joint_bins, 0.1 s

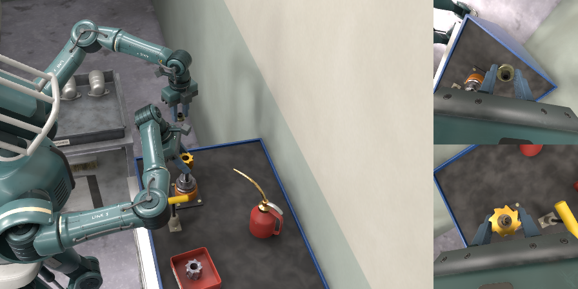R joints 97 6 -82 91 -114 104 96, 501 22 150, 50 -15 -85, -28 -96 0, 48. L joints 131 29 -129 79 -52 84 150, 519 208 182, -1 0 -100, 91 41 -1, 32. Torso joints 425. Base. Camera 262 -1141 1366, 20 69 -69, 97 -25 3

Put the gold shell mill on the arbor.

128 128 126 128 128 127 130 70 128 128 128 128 128 127 128 55 129 128 128 128
